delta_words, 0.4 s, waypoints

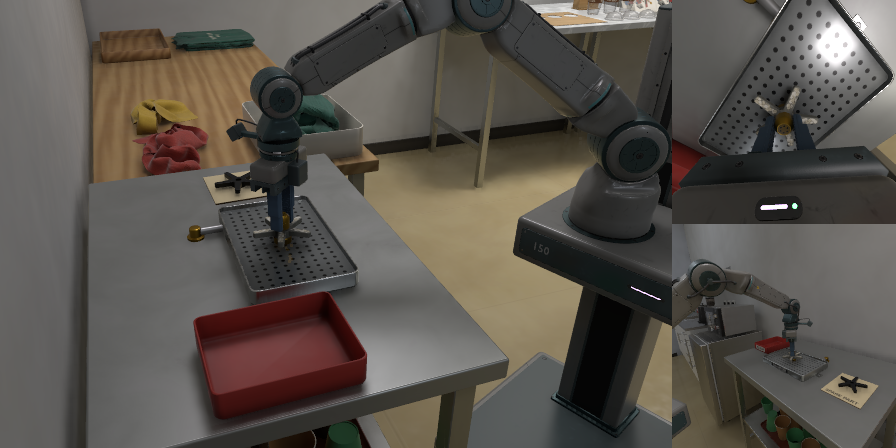R -92 496 926, 0 100 0, 44 0 90, 26. Camera 561, 0 48 88, 100 0 0

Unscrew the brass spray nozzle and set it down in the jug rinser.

R down 2 near 1 cw 12 open 11
